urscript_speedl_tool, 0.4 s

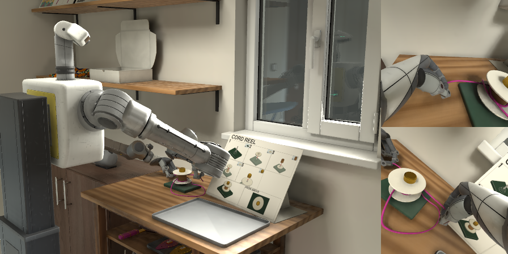R 39 597 1891, 0 100 1, 64 -1 77, 0, tips 19 45 122, 20 55 123, 7 48 67, -11 47 60. L -87 657 2109, 53 73 -43, -63 -1 -78, 0, tips 19 -45 123, 20 -56 124, 7 -49 68, -11 -47 60. Base. Camera 673, 0 19 98, 100 1 0

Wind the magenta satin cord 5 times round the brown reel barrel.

speedl(in_tool([-0.227, -0.081, 0.006, 0.00, 0.00, 0.04]), a=5) # right
rq_move(255) # right
set_thumb([0.000, 0.000, 0.000]) # right
set_index([0.000, 0.000, 0.000]) # right
set_middle([0.000, 0.000, 0.000]) # right
set_ring([0.000, 0.000, 0.000]) # right
speedl(in_tool([0.001, 0.000, 0.000, 0.00, 0.00, 0.00]), a=5) # left
rq_move(255) # left
set_thumb([0.000, 0.000, 0.000]) # left
set_index([0.000, 0.000, 0.000]) # left
set_middle([0.000, 0.000, 0.000]) # left
set_ring([0.000, 0.000, 0.000]) # left
set_base([0.000, 0.000, 0.000])
